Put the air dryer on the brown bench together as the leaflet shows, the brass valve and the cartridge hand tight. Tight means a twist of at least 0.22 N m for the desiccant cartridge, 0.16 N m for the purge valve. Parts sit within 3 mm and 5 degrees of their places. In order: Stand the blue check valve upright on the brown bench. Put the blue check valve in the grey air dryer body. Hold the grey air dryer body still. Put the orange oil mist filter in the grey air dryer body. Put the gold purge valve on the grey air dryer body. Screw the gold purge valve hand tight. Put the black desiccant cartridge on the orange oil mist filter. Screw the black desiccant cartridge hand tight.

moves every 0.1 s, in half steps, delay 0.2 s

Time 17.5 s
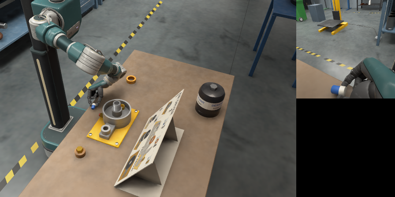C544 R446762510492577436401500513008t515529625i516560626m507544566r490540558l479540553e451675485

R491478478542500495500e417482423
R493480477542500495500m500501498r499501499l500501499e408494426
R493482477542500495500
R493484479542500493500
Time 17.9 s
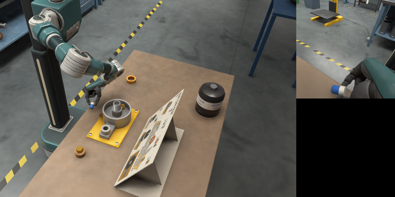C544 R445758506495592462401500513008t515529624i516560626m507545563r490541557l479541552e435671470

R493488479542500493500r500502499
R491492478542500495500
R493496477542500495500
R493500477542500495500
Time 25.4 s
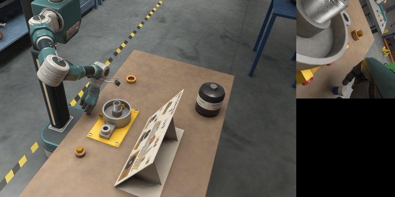C544 R443761495466594502495500400013t515526625i515564626m507544574r490540566l478539559e421672462

Rt500503499i500495498
Rt501509497i501491496m500500498r500500499l501500499
Rt501515495i502486494m500500497r500500497l501500497
Rt502516495m500500497
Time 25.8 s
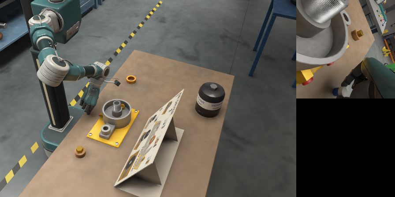C544 R443761495466594502495501400009t515528625i516559626m507544574r490540566l479539559e421672462

Ri502486495m500500497r500500497l501500497
Rm500500497r500500497
Rm500500497l500500498
Rm500500497r500500497l500500498
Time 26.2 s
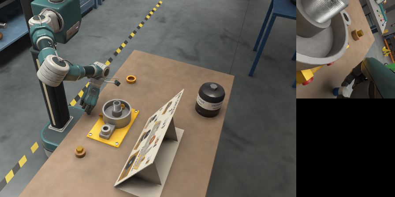C544 R443761495466594502495501400008t515529624i516559626m507544570r490540562l479539555e421672462

R499494503
R499476503500496500500m500500497r500501497l500501498e495482497
R501452502500492500500
R505420503500482500500m500500497
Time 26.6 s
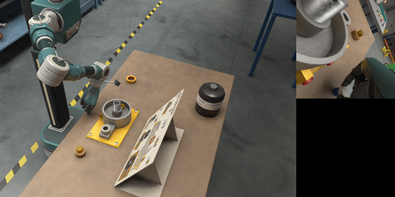C544 R442760495466594502495501400008t515529624i516559626m507544567r490540559l479539553e420671462

R510396505500470500500r499501499l500501499
R519384509500462500500
R534380508498458501500
R551384509498454501500t501514496m500501499r500501499l500501500e480436504
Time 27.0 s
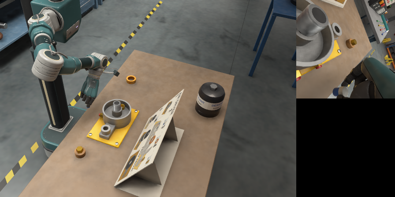C544 R445739495467594495516501401008t515529624i516559626m507544564r490541557l478541551e415660460

R568394510500452500500e489438512
R583410511500452500500
R594428512500452500500
R598462513500456500500
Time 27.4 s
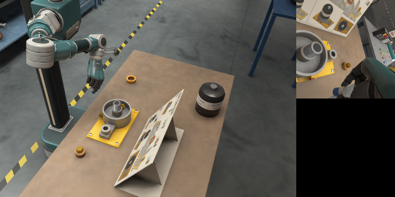C544 R459716496470594484548500413008t515529624i516559626m507545563r490542556l478542551e413648463

R596496512499460498500
R579536511499462498500
R559566509499464498500
R538592507499466498500e520538498
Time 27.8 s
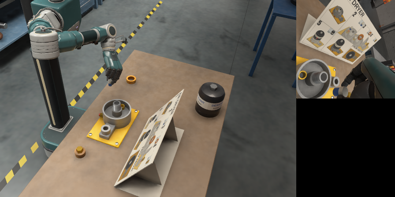C544 R478712498475594476570500429008t515529624i516559626m507545563r490542556l478542551e420646466

R521604506501468497500e513544494
R506590505502474499500
R497566503500482500500
R497536503499490498500
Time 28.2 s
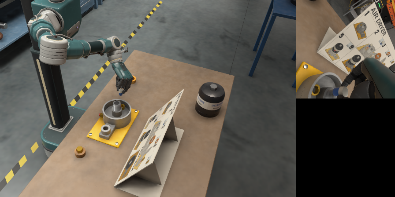C544 R486733499482594471587501450008t515529624i516559626m507545563r490542556l478542551e424654466

hold
hold
R497500503
hold
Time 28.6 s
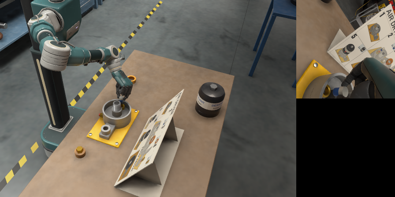C544 R486738499484594470589500454008t515529624i516559626m507545563r490542556l478542551e424657465

hold
R499502503
R501506502
R501510502
R501510502
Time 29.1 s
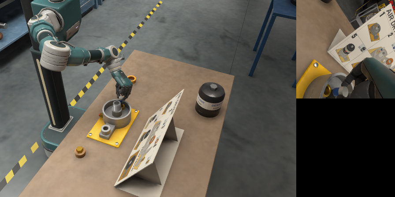C544 R485738499484594470589500454008t515529624i516559626m507545563r490542556l478542551e424657465

R501510502
R501510504
R499510504
R499510503
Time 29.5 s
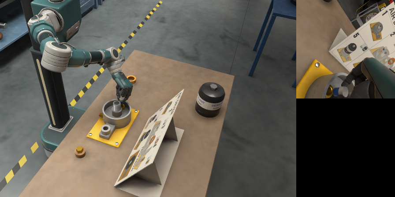C544 R486741499484594470589500454008t515529624i516559626m507545563r490542556l478542551e425658465

R499510503
R499510503
R501510502
R499510503
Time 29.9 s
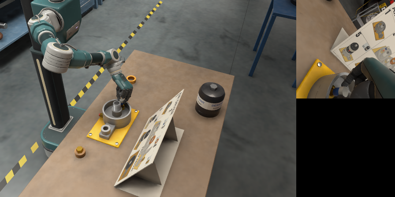C544 R486744499484594470589500454008t515529624i516559626m507545563r490542556l478542551e426660466

R499512503
R499512503
R499510503
R499510503
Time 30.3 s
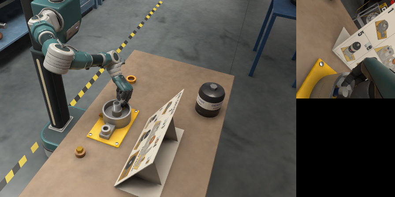C544 R486746499484594470589500454008t515529624i516559626m507545563r490542556l478542551e427661466

R499510503
R499510503
R499510503
R499510503
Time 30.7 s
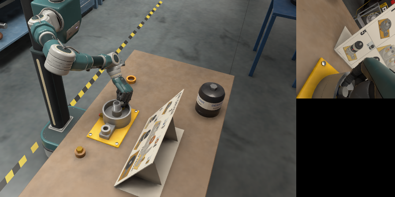C544 R486749499484594470589500454008t515529624i516559626m507545563r490542556l478542551e428662466

R499506503
R499498503
hold
hold
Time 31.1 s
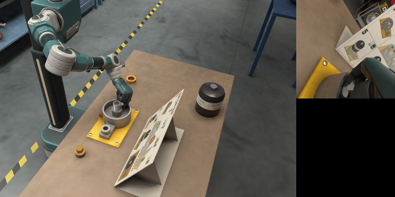C544 R486750499485594470589500454008t515529624i516559626m507545563r490542556l478542551e428663466

hold
hold
hold
R499500503500502500500t502510498i502490497
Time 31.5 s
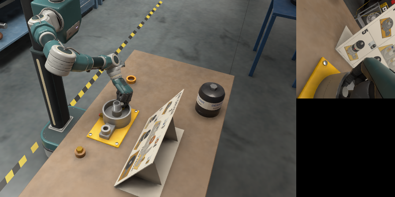C544 R486749499484594470589500453008t515529624i516559626m507545563r490542556l478542551e428663466

Rt500503499i500497499
R499498503t500499500i500501500
R499494503t500499500i500501500
R499478503500498500500t500498500i500502500
R499466504t500498500i500502500
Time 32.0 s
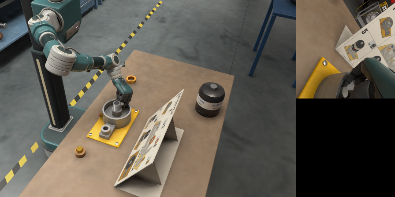C544 R486749499484594470588500453011t515527624i516561626m507545563r490542556l478542551e428663466

R500468521502496499500t500494500i499508500m500500502r500499502l500499501
R502480541504490499500t500490500i499513500m500498504r500500504l501498503
R505492568507482496500t500486500i499517500m499498508r500499503l501498506
R506502592511476494500t500484500i500517500m499500506r500499506l500500504
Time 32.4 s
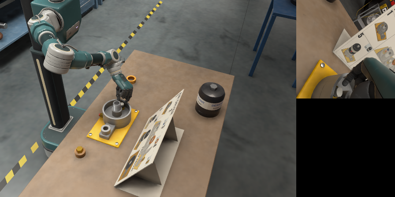C544 R487743503486595471590500457021t515521624i515569626m507545565r490542558l478541552e428660466

R506510607515470495500t500482500i500517499m500500506l500500502
R509512615517466495500t500486500i500514499m500500504r500499505l500500502
R508514617518464496500t500493500r500500502e542514527
R508516617520462498500t500499500r500500501e541514531
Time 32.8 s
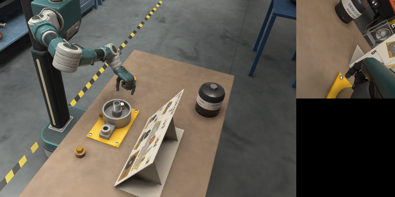C544 R489745528496598480598500480054t515499624i514593625m506543574r490540565l478540558e436663471

R510516617520462498500r500500501l501500501
R511516614518464498500
R509514608517468501500
R509512600515472502500l500499501
